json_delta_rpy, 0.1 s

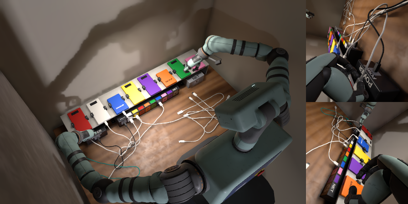R 498 -223 1043, 9 -3 -100, 26 97 0, 10, tips 15 24 90, 14 55 91, 5 37 63. L 533 386 897, 40 -4 -92, 4 100 -2, 3, tips 16 -28 91, 16 -49 92, 5 -37 53. Base. Camera -86 446 2074, 44 -32 -84, -56 -83 2

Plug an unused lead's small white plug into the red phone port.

{"left": {"position": {"x": 0.9, "y": 0.0, "z": 0.2}, "grip": 0.01}}
